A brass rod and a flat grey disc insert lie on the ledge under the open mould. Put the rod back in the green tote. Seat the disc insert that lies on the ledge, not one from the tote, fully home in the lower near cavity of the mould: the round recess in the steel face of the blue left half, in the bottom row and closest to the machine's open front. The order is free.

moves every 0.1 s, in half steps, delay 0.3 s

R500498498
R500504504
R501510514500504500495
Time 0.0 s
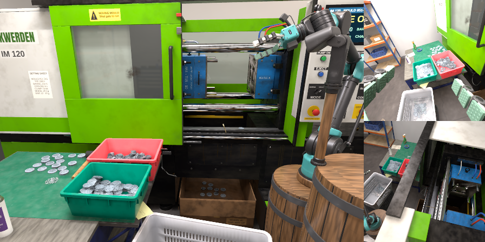C518 R567507494410539518535541584116

R503522532502508498500
R504536550504510496490
R507550568504514496500
R509558580506516494486
R510562588506516494500
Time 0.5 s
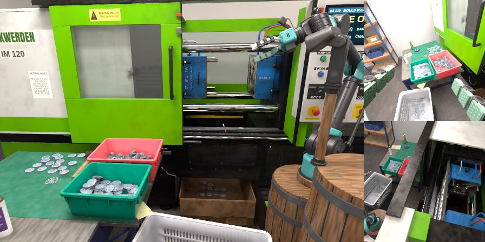C518 R568514502412541524541539583114

R510564590506516492495
R512564590506516492500
R512564588506516492494
R512564590506516492500
R512562590506514492495
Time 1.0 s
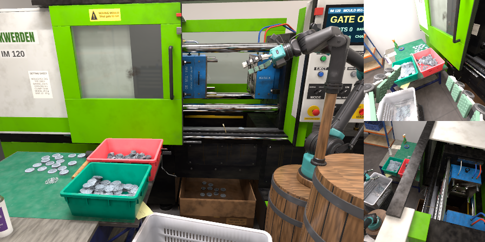C518 R570529524418544537553533578097

R514562590506514490500
R514562590504514490495
R514562590504514492500
R514562590504512492495
R516562589504512490500
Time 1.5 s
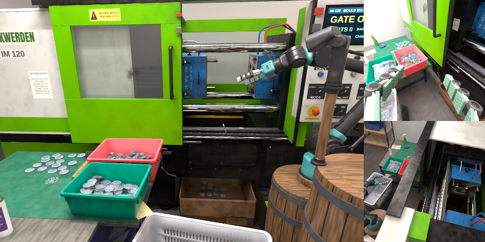C518 R574547548427548548564526572082

R516560589504512490496
R516560589504512492500
R518560589504512492495
R520560589504512492500
R520562589502512492496
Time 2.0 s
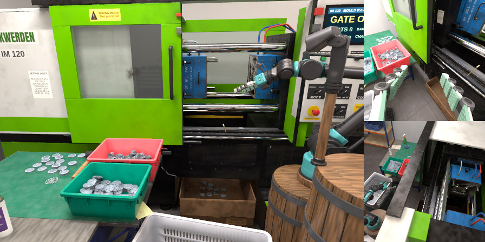C518 R578564572435551557573519566074

R520560589502512492500
R522560589502512492496
R524560589502512492500
R524560589502512492500
R524560589502512492500
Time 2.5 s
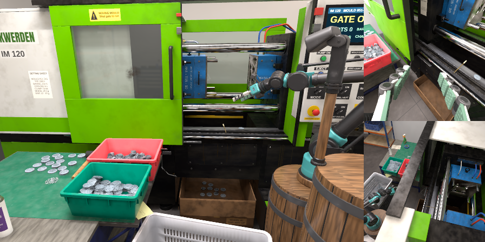C518 R584583599446554565581512558061

R524560589502512492500
R526560589502514492500
R528560589500514494497
R528558587500512494500
R530558587502512494500
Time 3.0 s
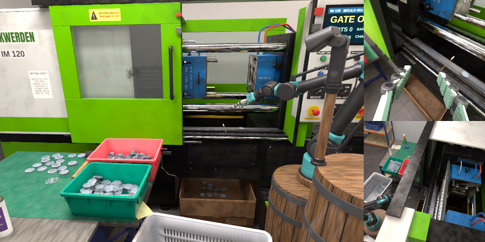C518 R590598621455555570586507550061

R530560587502514494500
R532560587500516494500
R532560587500516494500
R533560585500516494500
R535560585500518496500
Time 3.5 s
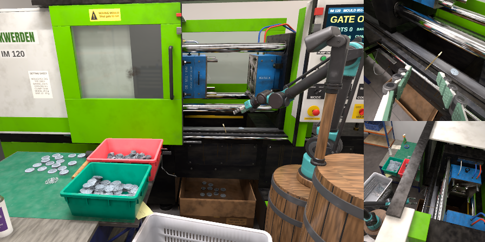C518 R599615644466556575592503539058

R537558583500520498500
R537558583498522498500
R539560582498522498500
R539560582500522500500
R539560580500524500500
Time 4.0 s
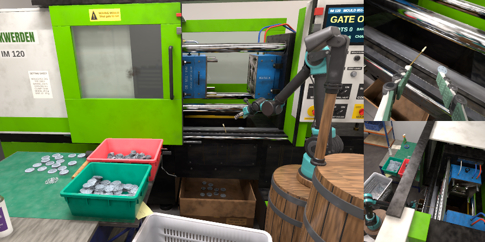C518 R609633670482557580598500522058

R539554572500524498500
R535548565500520498500
R526536547500514500500
R517522531500510500500
R509508514
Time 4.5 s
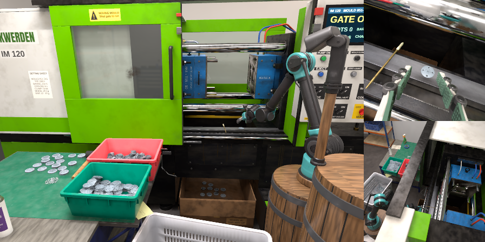C518 R619649690498557582600500503058

hold
hold
hold
hold
hold
R500494498
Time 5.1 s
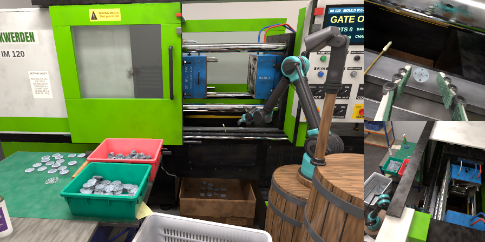C518 R621651693500557582600500500058

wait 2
R502498500
R500510512
R497524524
R495530528
R497530524
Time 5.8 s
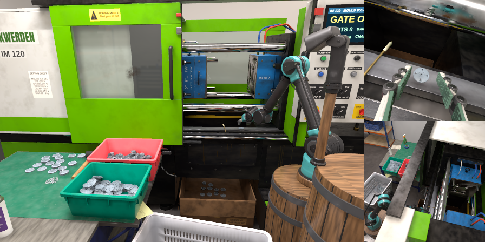C518 R621651693500557582600500500058

R499524516
R498516508
R500512504
R502512502
hold
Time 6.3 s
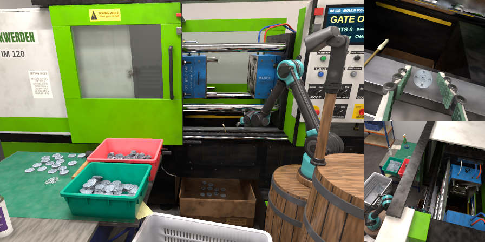C518 R620659700500557582600500500058

hold
R500494498
R500490498498500500500
R500490500
hold
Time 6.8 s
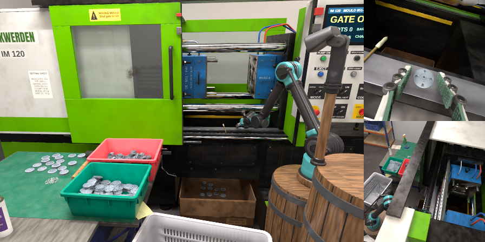C518 R620661700500557582600500500058

hold
R502496498500500500486
hold
hold
hold
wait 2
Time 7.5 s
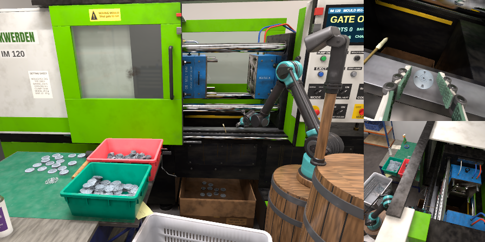C518 R620660700500558582600500500057

hold
hold
R500484498
R500468496
R500458494
R502454494
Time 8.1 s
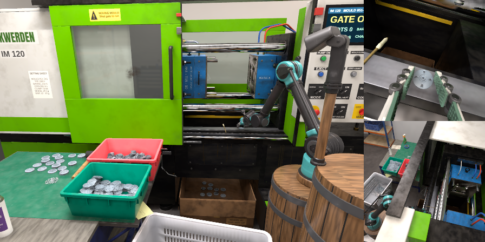C518 R620660700500558582600500500045

R502458494
R500468494
R500482496
hold
hold
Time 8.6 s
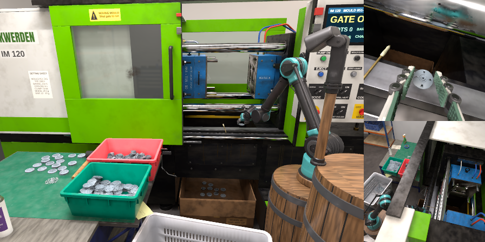C518 R620650699500558582600500500045

hold
R494476490500502508500
R485452483499504516500
R477426475497506524500
R471410471495508530500
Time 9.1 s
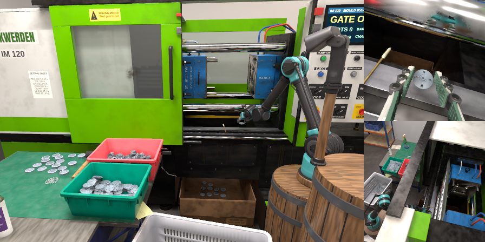C518 R619647698500558582600502499045

R467402467495508534500
R467400469495508534500
R465402475495508536500
R463404485495510536500
R464410495495510536500
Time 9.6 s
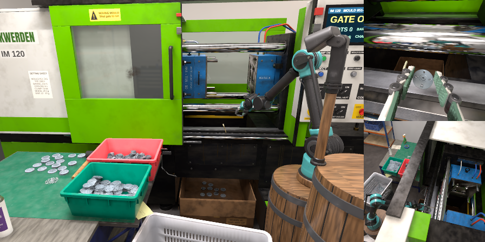C518 R611624691489560579595528491045

R462416504495508536500
R461422514496508538500
R461428524496510538500
R461434534495510536500
R460440542497508536500
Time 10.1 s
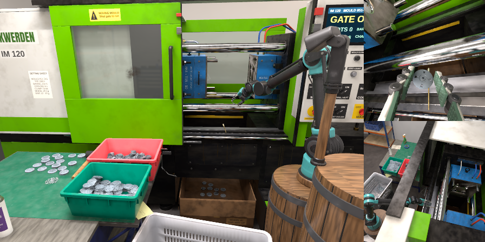C518 R601601690476559577579557480045

R458446552497508536500
R458450560496510538500
R459454570496510538500
R459460576495510536500
R457462580495510536500
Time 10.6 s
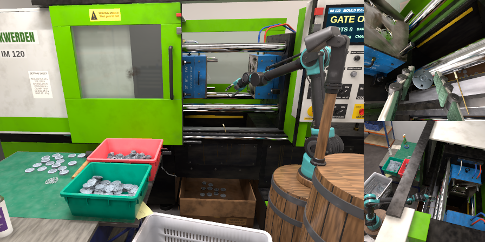C518 R590586703464553577554579470045

R457464580495508536500
R457462582495508536500
R457464582495510536500
R459466576497510534500
R465468567497508532500
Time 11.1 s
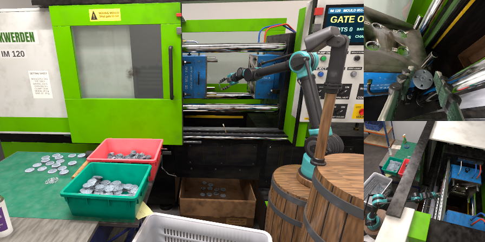C518 R578576725455544577522590462045

R474474549499506524500
R485482533501504516500
R493490514
hold
hold
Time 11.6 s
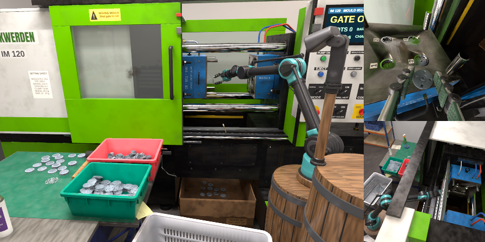C518 R570570741451535579497591458045

hold
hold
hold
R504494496
hold
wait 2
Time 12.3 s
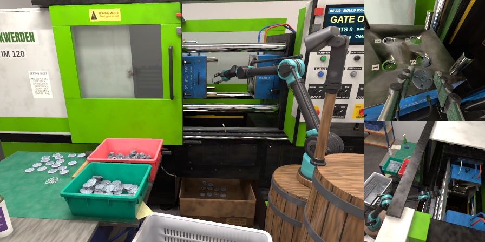C518 R569570742450534580496591458045

R497504514500496502500
R491512534500494504500
R488520553500492504500
R484524559500488506500
R484524561500488506500
R484520557502490506500
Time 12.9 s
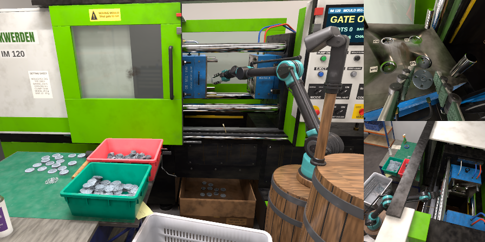C518 R568572747448534578496591458045

R486514543502492504500
R487508529
R487504515500498502500
R486502509
hold
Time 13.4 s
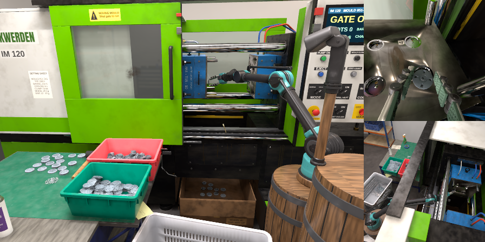C518 R563578762439531573496591458045

hold
R502494498
hold
hold
R500494498
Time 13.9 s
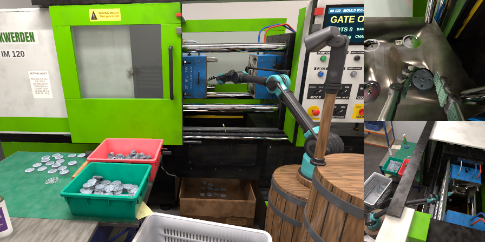C518 R561579764439531573496591458045

R498494498
R496494498
hold
R498496500502502498500
R498496500502506498500
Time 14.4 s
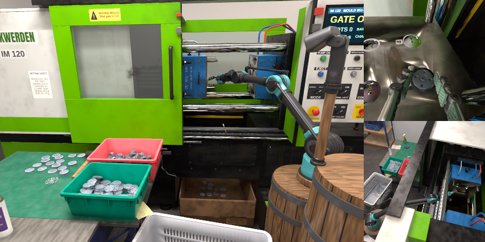C518 R560579764439531573496591458045

R496496498500508498500
R498496498500508496500
R498494498500506496500
R498494498500506498500
R496496498500508498500
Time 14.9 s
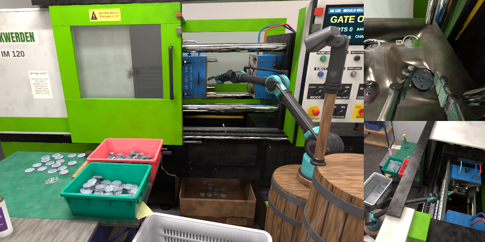C518 R560579764443532576496591458045

R496494496500508496500
R496494496500506498500
hold
R498494498500500500500
hold
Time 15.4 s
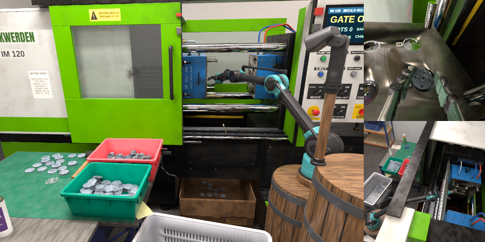C518 R559579764450535579496591458045

hold
R498496498502500500507
hold
hold
hold
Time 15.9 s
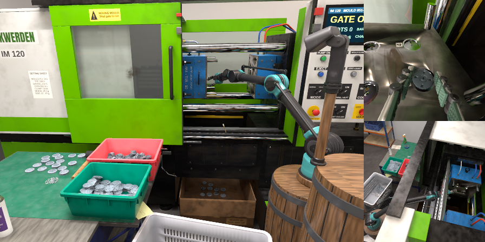C518 R559579764451535580496591458045

hold
hold
R504496496
R508496496500498500490
R510494498500498500464
R510494498
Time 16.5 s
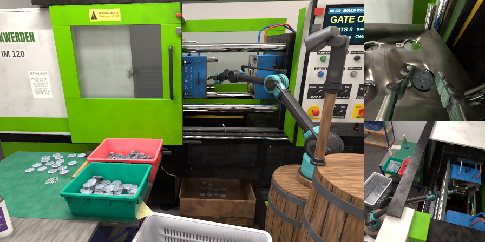C518 R559579764451535580496591458052

hold
R502496498
R496496498
R494496498
R492494498
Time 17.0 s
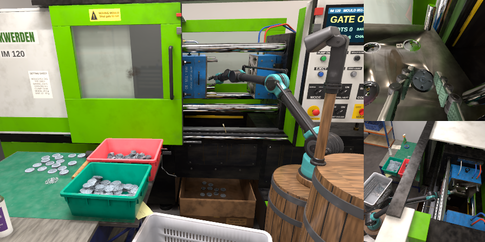C518 R561579764450535579496591458034

R490494498
R490496498
R488496498
hold
R488496498500500502500
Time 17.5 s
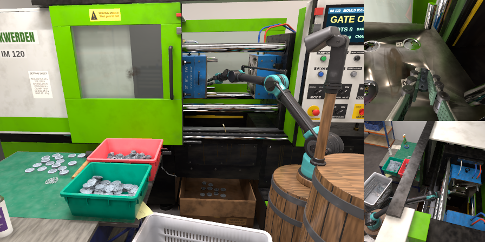C518 R559579764450535579496591458016

hold
hold
R506494494
R523492487502498500506
R537486470
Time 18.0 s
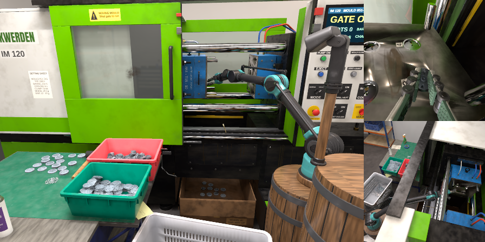C518 R559579764451535580496591458016

R538476450500500500514
R533468435
R527466431500500500517
R520472445
R513482463
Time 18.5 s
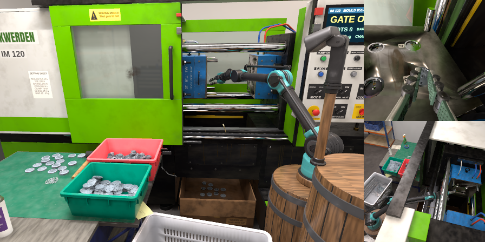C518 R565576757450534580496591458017

R507490482
hold
hold
hold
hold
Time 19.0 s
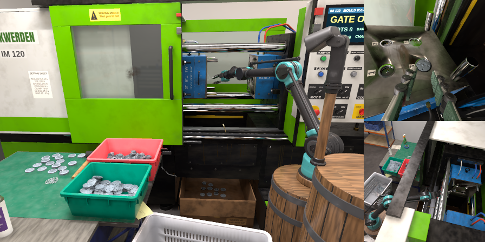C518 R569572746450534580496591458033

R505502478500498494500
R506510456501496484500
R509518434503494476500
R511524420503492470500
R512526411503490466500
R512528409503490464497
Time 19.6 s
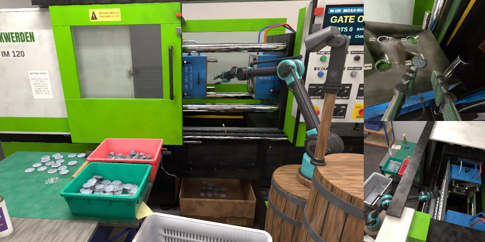C518 R570575738452539579507591459033

R514528409503492464500
R512528407503492464500
R512532411501490464500
R513534417501490464500
R513538425503490464500
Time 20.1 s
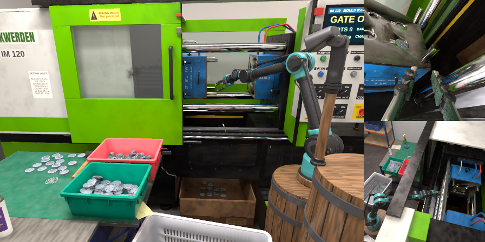C518 R573583714460550577539585465030

R513544431503490464500
R514550439503492464500
R514554447503492464500
R512560459501490464500
R513564467501490464500
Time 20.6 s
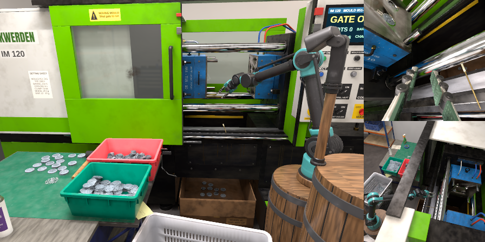C518 R577595695472559575568568472030

R513570475503492464500
R513574483503492464500
R514580493503490464500
R514586501503490464500
R514592507503492466500
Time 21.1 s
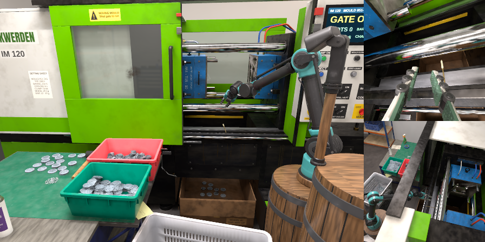C518 R580616687488564576590539481030

R513592514501492466500
R513588516501492466500
R513580516501494470500
R508560512501494478500
R506536508501496486500
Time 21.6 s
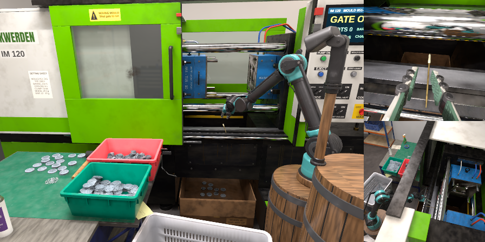C518 R583639690501564577599512489030

R504514502
hold
R502496498
hold
R502498502500500500497
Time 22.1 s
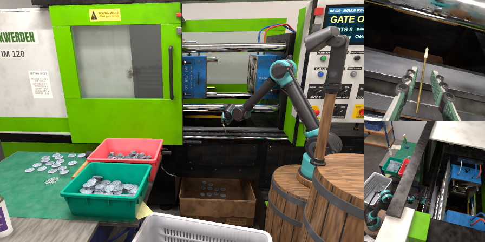C518 R585649692506563578600500492030

R503512516
R505526530500500500496
R505532534
R503530532
R503524524
R503518516
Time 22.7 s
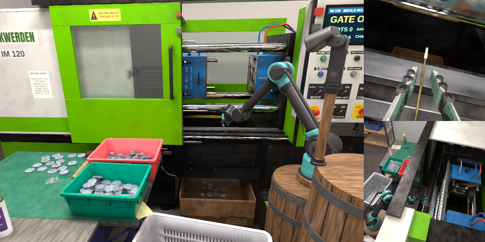C518 R585654698506563578600500492026

R502516510
R502514508
R502506504
R502502500500500500490
R502502500498500500490
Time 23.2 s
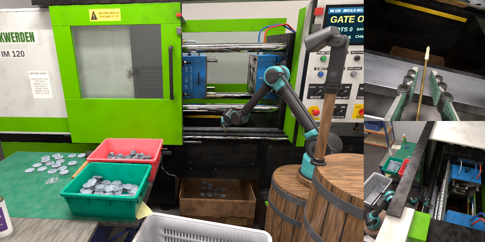C518 R585660702506563578600500492026

R502502500498500500490
hold
hold
R500502500500500500490
R500500500500502500492
R500500500498500500492
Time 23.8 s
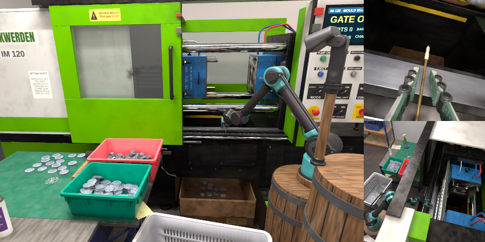C518 R586661702506563578600500492016

R500500500498500500492
hold
R502500500500500500494
hold
hold
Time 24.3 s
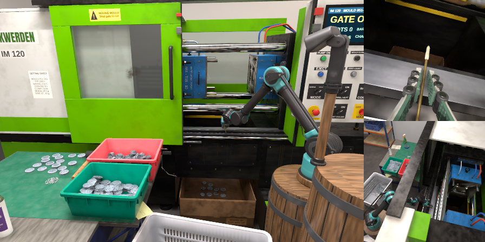C518 R585661703506563578600500492006

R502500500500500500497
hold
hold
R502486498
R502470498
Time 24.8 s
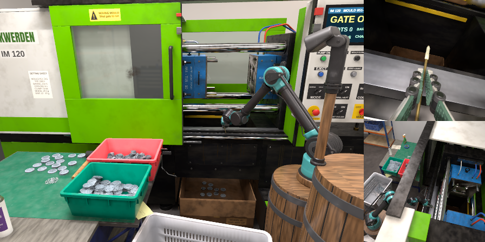C518 R585661703506562578600500493005

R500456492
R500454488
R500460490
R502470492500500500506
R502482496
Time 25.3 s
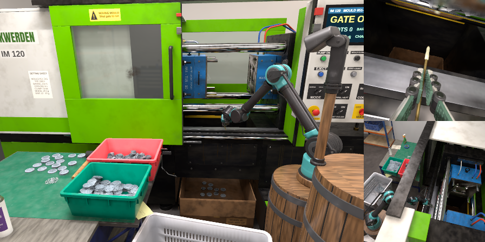C518 R585654702506563578600500492006

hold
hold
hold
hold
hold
